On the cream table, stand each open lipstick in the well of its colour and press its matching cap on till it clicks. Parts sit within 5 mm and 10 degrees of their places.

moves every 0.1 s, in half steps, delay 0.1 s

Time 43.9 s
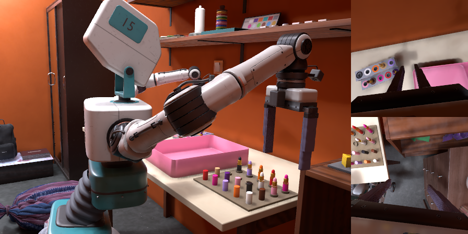C510 R566555435500600500530500405128e507521404 L550570664539589522548500412035e450525648

L524506394498514499500e520488488
L524508394499514497500e526486487
L525510393499514497500e529486484
L525510393498514499500e534486480
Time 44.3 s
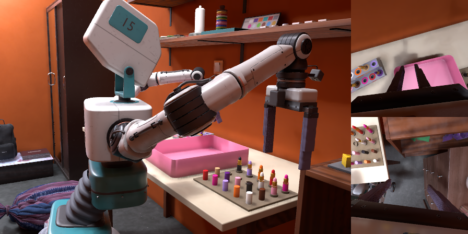C510 R566555435500600500530500405128e507521404 L555571640542589517538500408035e454522646

L522510393500514500500e539484475
L522510393501514498500e539484474
L524510394499514497500e544486469
L524510394498514499500e546486466
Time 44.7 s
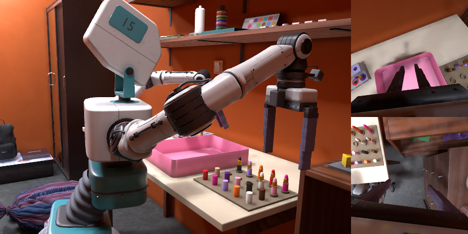C510 R566555435500600500530500405128e507521404 L560574616545588513529500404035e463518640

L523510392498514499500e549486461
L523510392499514497500e549488456
L522510393501514498500e549490452
L524510394500514500500e551492448
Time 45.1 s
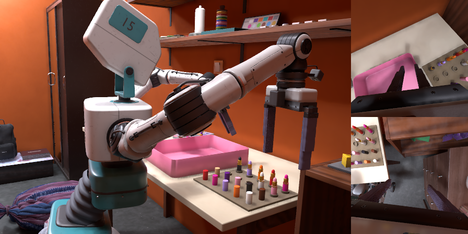C510 R566555435500600500530500405128e507521404 L566576593547588508519500402035e473515631

L525510393498514499500e550494445
L524510394499514497500e548496442
L522512393499514497500e547500439
L522512393499514497500e544504435
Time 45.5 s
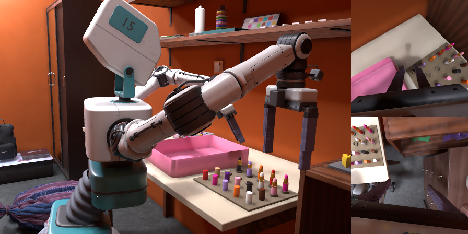C510 R566555435500600500530500405128e507521404 L571578569548588504508500400035e485514619

L524516394499512497500e544508433
L524518394501512498500e541512429
L523520396501514498500e538516427
L522526398499514497500e535520428
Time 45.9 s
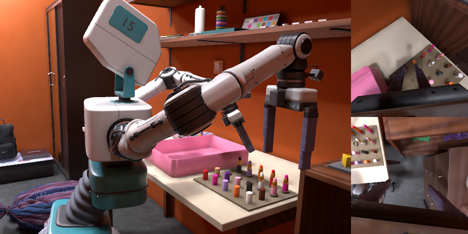C510 R566555435500600500530500405128e507521404 L576582546549587500499500400035e495515603

L522530402499514497500e529524429
L517534423499512497500
L510532448501508498500
L506520476
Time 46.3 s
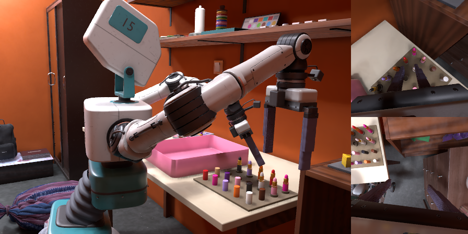C510 R566555435500600500530500405128e507521404 L580588525549587495489501401035e501520588

L502506492498502499500
hold
hold
L500514500
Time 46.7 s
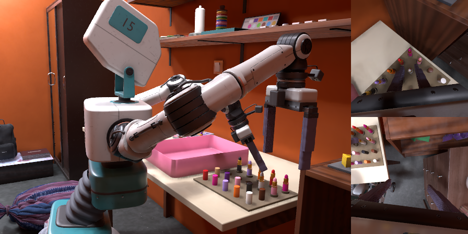C510 R566555435500600500530500405128e507521404 L581591522550587494487500401035e502522586

L500530500
L499546502
L500552500
L500548500e506514497
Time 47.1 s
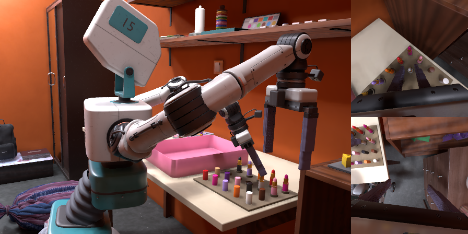C510 R566555435500600500530500405128e507521404 L581597522550587494487500401035e503525586

L500536500
L500518500
L500506500
hold
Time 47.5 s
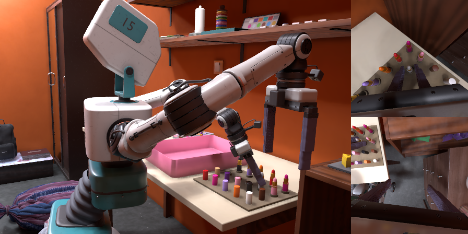C510 R566555435500600500530500405128e507521404 L580605522550587494487500401035e505528586

L500500500500500500465
hold
hold
hold
hold
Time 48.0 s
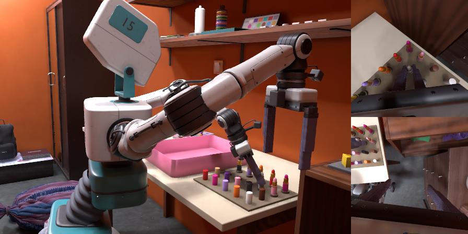C510 R566555435500600500530500405128e507521404 L581605522550587494487500401019e505528586

hold
L499494502
L499474502500496500500
L499452506500494500500
L492436527500492500500
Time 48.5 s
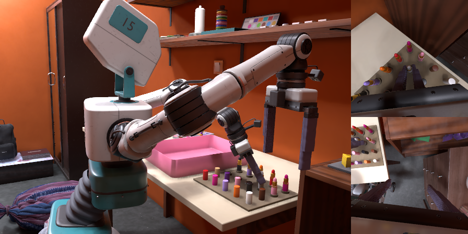C510 R567555435500600500530500405128e507521404 L581602522550587494488500401018e504527586

L486428554500490500500
L479440575500488500500e468456555
L474456589500488500500e464460565
L472470597501488503500e463472571
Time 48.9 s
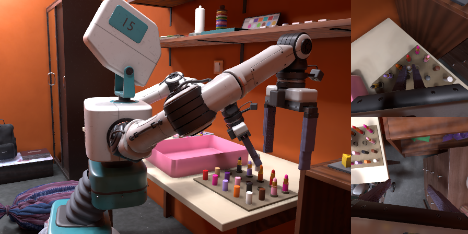C510 R566555435500600500530500405128e507521404 L578588533551586498495500400018e499518594

L472478601501488503500e461482572
L474486602502488501500e457486570
L474488602502488501500e455490569
L472492601500486500500e454496568
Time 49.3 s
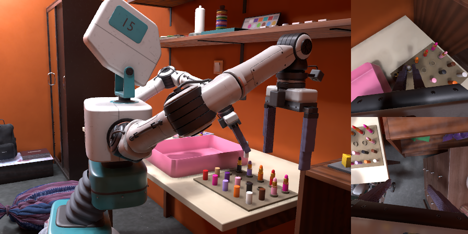C510 R566555435500600500530500405128e507521404 L572583554550586502504500400018e490514610

L471496603500486500500e450500566
L471498603502488501500e449504561
L472498601501488503500e448508558
L474498602499488502500e447510555
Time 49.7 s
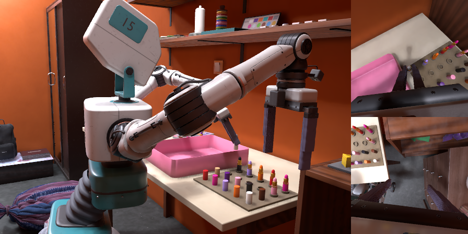C510 R566555435500600500530500405128e507521404 L565582577550586507514500401018e479513625

L473498604500488500500
L471500603502488501500
L472500601502488501500
L472500601502488501500e442518539
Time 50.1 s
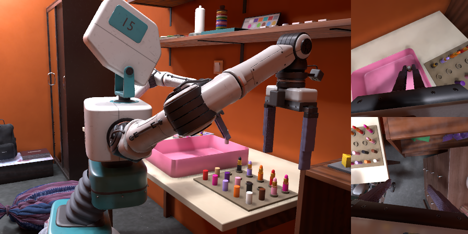C510 R566555435500600500530500405128e507521404 L559581600549587511522500403018e467517637

L471500603500486500500e442518535
L471498603500486500500e446522532
L473498604502488501500e448524528
L474500602502488501500e453524524
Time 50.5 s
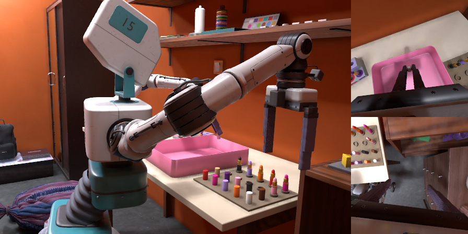C510 R566555435500600500530500405128e507521404 L553581622548587516532500405018e454522646

L472500601500488500500e454524521
L471500603500488500500
L471500603502488501500
L474500602502486501500
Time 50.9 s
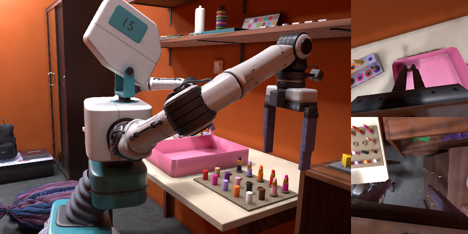C510 R566555435500600500530500405128e507521404 L547581645546587519539499408018e443528651

L472498601500486500500
L472500601501488498500e474514506
L472500601503488499500
L472500601502488501500
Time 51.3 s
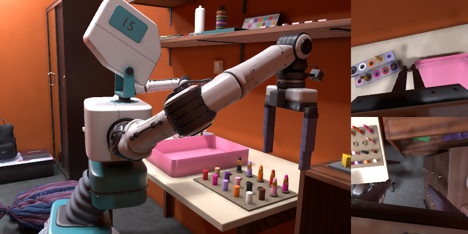C510 R566555435500600500530500405128e507521404 L541581667544587524548500412018e437533653

L471502603500488500500
L473504604500486500500
L473504604503486499500e502502501
L472508601503488499500e504500500
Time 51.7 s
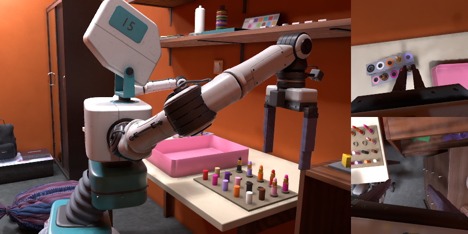C510 R566555435500600500530500405128e507521404 L535582690541587527556499417018e435536654

L472510601502488501500e514502499
L473518599502488501500e523504499
L476522594503488499500e528504499
L479526575501490498500
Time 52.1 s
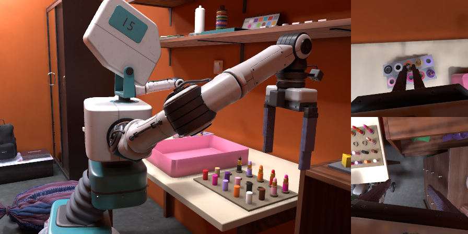C510 R566555435500600500530500405128e507521404 L529584712539587531563500422018e438536654

L487526550500492500500
L494518524
hold
L502498501
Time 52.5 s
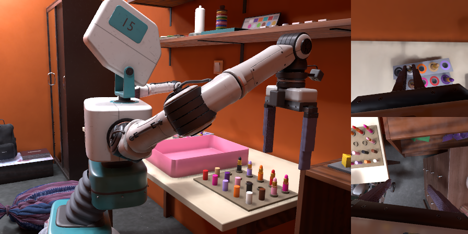C510 R566555435500600500530500405128e507521404 L525590724537587533567500426018e443538653

hold
hold
hold
hold
L499508497
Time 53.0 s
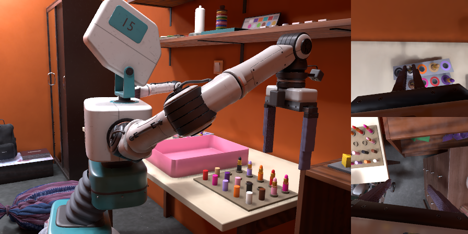C510 R566555435500600500530500405128e507521404 L525589724537587534567500426018e443537653

L497516496
L496524498
L498528499
L500528500
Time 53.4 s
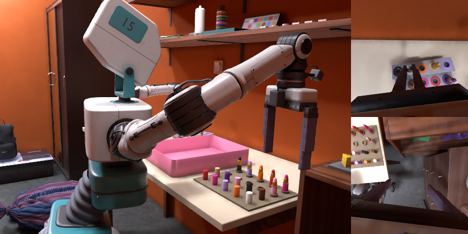C510 R566555435500600500530500405128e507521404 L525593724537587534567500426018e442539654

L500524500500500500500
L500512500
hold
hold
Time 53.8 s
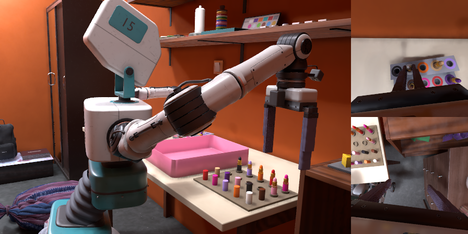C510 R566555435500600500530500405128e507521404 L525597724537587534567500426018e441540654

L500500500500500500517
hold
hold
hold
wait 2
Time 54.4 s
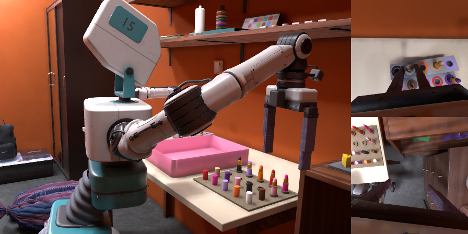C510 R566555435500600500530500405128e507521404 L525597724537587534567500426035e441540654

L500494500
L500474500500504500500
L503448495500508500500
L506426481500512500500
L511412463500514500500
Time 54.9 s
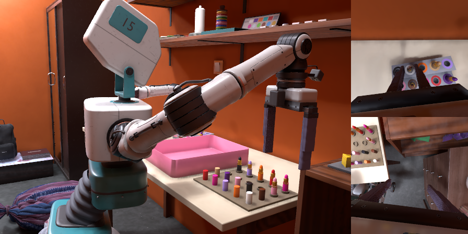C510 R566555435500600500530500405128e507521404 L525592723538587533565500424035e441539654

L518420437500514500500
L525438418500516500500
L528456408500516500500e480484498
L529470402499516502500e486484497
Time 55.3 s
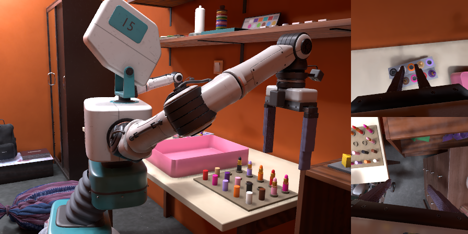C510 R566555435500600500530500405128e507521404 L529575710542586529556500417035e439535653

L530482395499516502500e492490498
L530490395498516499500e494494499
L532496396498516499500
L533500395498516499500
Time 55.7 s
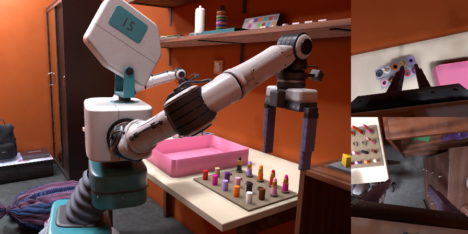C510 R566555435500600500530500405128e507521404 L535570688544586524546501411035e436532653

L533504395499518502500
L533506395499518502500
L531508394498516499500e517484493
L530508395498516499500e518480492
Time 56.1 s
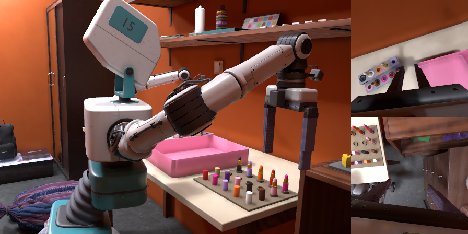C510 R566555435500600500530500405128e507521404 L542570665547587518535501406035e438531652

L532506396498516499500e528482490
L533510395498516499500e534482489
L531510394500516500500
L530508395500518500500
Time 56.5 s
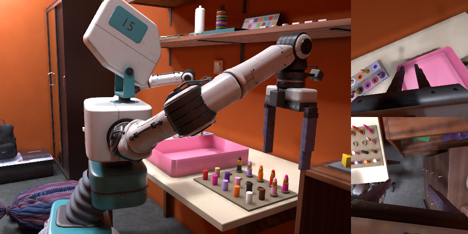C510 R566555435500600500530500405128e507521404 L549572642549586512524501403035e444526650

L532508396497518501500
L532508396497516501500e547476476
L533508395500516500500e550474471
L530506395500516500500e554478468
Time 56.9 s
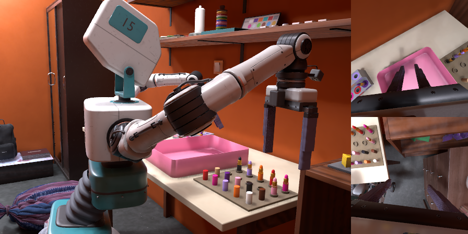C510 R566555435500600500530500405128e507521404 L556574619549587506511500401035e454522646

L530508395498516499500e555482466
L530508395498516499500e555484462
L531508394500516500500e558488457
L533508395500516500500e557490454
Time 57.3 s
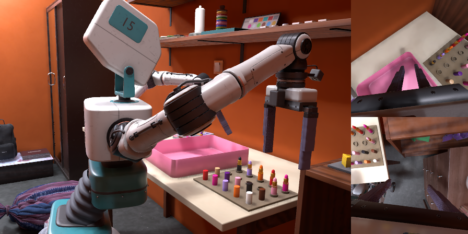C510 R566555435500600500530500405128e507521404 L563576596550587500499500400035e467517638

L532508396498518499500e556492451
L532506396498516499500e556496448
L530508395500516500500e556500444
L530510395501516498500e554502438
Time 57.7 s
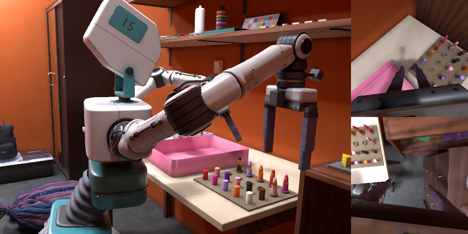C510 R566555435500600500530500405128e507521404 L570578573549587494487500401035e480516626

L532512396498516499500e551506437
L532510396498516499500e548508433
L532512396498516499500e546514429
L530514395501516498500e543518426
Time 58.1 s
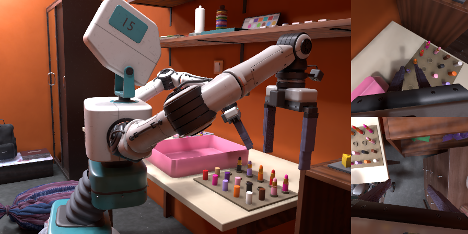C510 R566555435500600500530500405128e507521404 L576580549548587488475500403035e492517611

L530516395501516498500e541522422
L531518398498516499500e537526420
L530524400498516499500
L530528404499516497500
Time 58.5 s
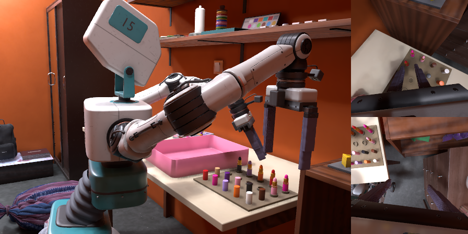C510 R566555435500600500530500405128e507521404 L583584526546587482464500407035e501522594

L523532424499514497500
L516532450500510500500
L508520477
hold
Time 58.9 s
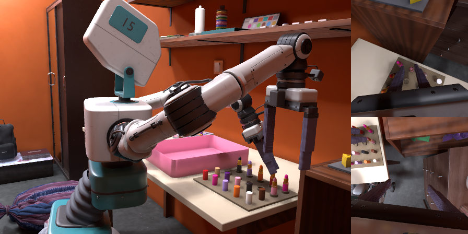C510 R566555435500600500530500405128e507521404 L588590510544587478454500411035e506530579

L502500501499500497500
hold
hold
L500512500
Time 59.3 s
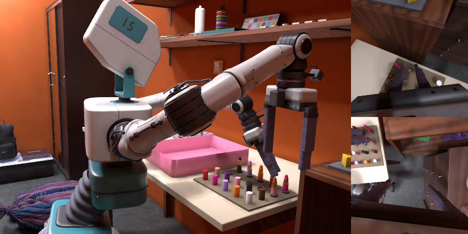C510 R566555435500600500530500405128e507521404 L588591509544587477454500411035e506531578

L498528499
L498544499e504512500
L502550501e504516500
L500544500e506520501
